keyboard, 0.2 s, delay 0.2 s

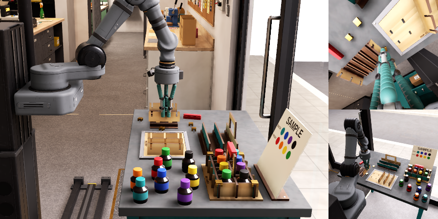R 16 548 1679, -1 100 0, 2 0 -100, 11. Base. Camera 620, 1 30 95, 100 -2 0

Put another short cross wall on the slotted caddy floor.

> f6 s41 x11
